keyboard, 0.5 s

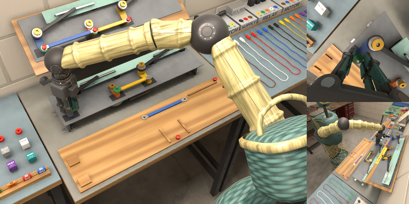R -282 991 845, 0 100 1, 46 -1 89, 25. Camera 1120, 2 75 66, 100 -3 0

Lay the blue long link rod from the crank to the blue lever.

> z19
